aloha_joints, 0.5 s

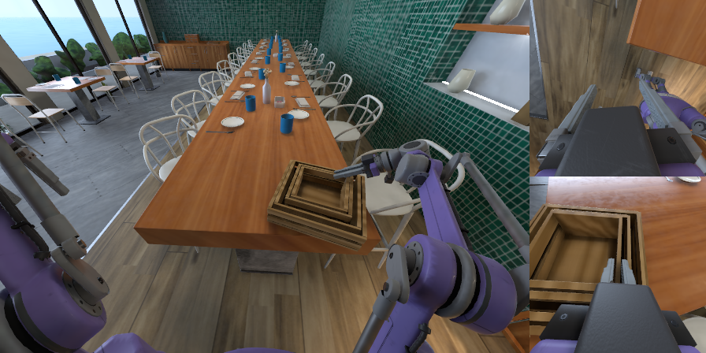R joints 27 27 92 55 95 -97, 571 -254 105, 25 76 -60, 95 -32 -2, 13. L joints 53 16 50 4 88 -34, 278 526 270, 0 0 -100, 34 -94 0, 80. Torso joints 329. Camera 40 4 566, 74 4 -67, 5 -100 0
[0.933, 0.276, 0.872, 0.061, 1.528, -0.589, 1.00, 0.468, 0.478, 1.614, 0.953, 1.654, -1.690, 0.16, 0.329]

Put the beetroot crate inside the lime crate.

[0.934, 0.275, 0.872, 0.062, 1.528, -0.591, 1.00, 0.493, 0.368, 1.428, 0.956, 1.677, -1.702, 0.66, 0.329]
